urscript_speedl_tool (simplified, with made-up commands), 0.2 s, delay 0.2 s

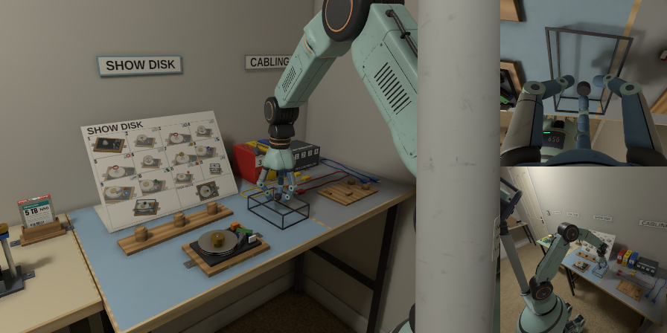R 84 401 843, 0 100 0, 96 0 26, 34, tips 0 -25 146, 21 13 146, -21 13 146. Base. Camera 464, 0 35 94, 100 0 0

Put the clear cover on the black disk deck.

speedl(in_tool([0.000, 0.000, 0.000, 0.00, 0.00, 0.00]), a=5)
rq_move(217)
set_thumb([0.000, 0.017, 0.000])
set_index([-0.011, -0.007, 0.000])
set_middle([0.011, -0.007, 0.000])
set_base([0.000, 0.000, 0.00])
